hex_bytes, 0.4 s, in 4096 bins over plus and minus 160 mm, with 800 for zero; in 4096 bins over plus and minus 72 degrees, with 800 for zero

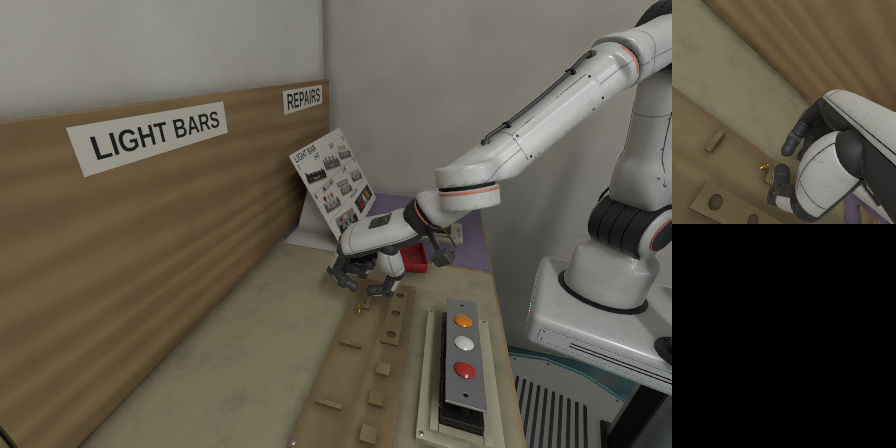R 51 409 508, -4 99 15, -95 -8 31, 4, tips 24 48 155, 25 84 157, 9 62 106, -14 57 94, -31 55 85. Base. Camera 471, 0 45 89, 100 0 0

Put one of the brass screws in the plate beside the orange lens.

7FC8188BC7FD7FC800FD080382880080881580B8097FE80180C7FF8038007FF7FA800800800
